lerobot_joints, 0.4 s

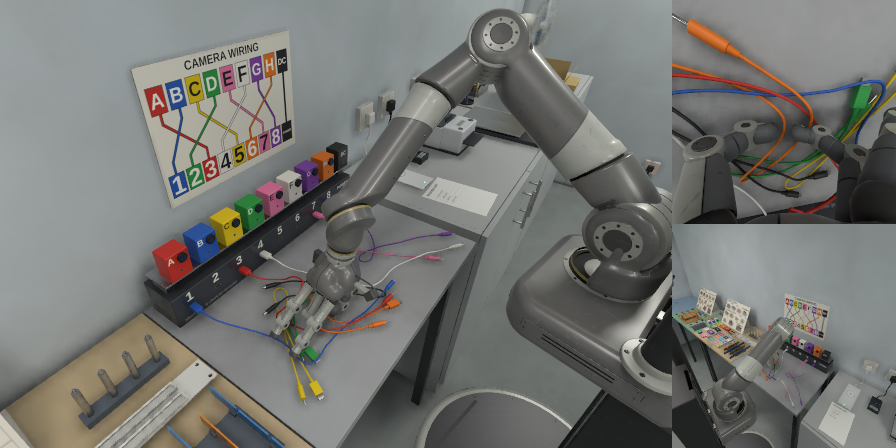R joints 4 51 53 116 -75 44 -17, 448 345 856, 6 14 -99, -8 99 14, 15, tips 0 -21 158, 30 125 157, 0 18 160, -30 125 157. Torso joints 773. Base. Camera 1 725 1558, 59 -54 -60, -67 -75 1
{"j1.pos": 3.8, "j2.pos": 50.6, "j3.pos": 53.4, "j4.pos": 115.8, "j5.pos": -75.2, "j6.pos": 44.1, "j7.pos": -16.5, "grip.pos": 10, "thumb_x.pos": 0.0, "thumb_y.pos": -20.6, "thumb_z.pos": 157.8, "index_x.pos": 30.3, "index_y.pos": 125.0, "index_z.pos": 156.7, "middle_x.pos": 0.0, "middle_y.pos": 18.0, "middle_z.pos": 159.7, "ring_x.pos": -30.3, "ring_y.pos": 124.8, "ring_z.pos": 156.6, "t1.pos": 773.1, "forward.pos": 0.0, "left.pos": 0.0, "turn_left.pos": 0.0}

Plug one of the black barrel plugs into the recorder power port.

{"j1.pos": 3.8, "j2.pos": 50.6, "j3.pos": 53.3, "j4.pos": 115.8, "j5.pos": -75.3, "j6.pos": 44.0, "j7.pos": -16.4, "grip.pos": 3, "thumb_x.pos": 0.0, "thumb_y.pos": -14.9, "thumb_z.pos": 157.7, "index_x.pos": 30.3, "index_y.pos": 125.2, "index_z.pos": 156.4, "middle_x.pos": 0.0, "middle_y.pos": 11.7, "middle_z.pos": 159.7, "ring_x.pos": -30.3, "ring_y.pos": 124.5, "ring_z.pos": 156.8, "t1.pos": 772.9, "forward.pos": 0.0, "left.pos": 0.0, "turn_left.pos": 0.0}
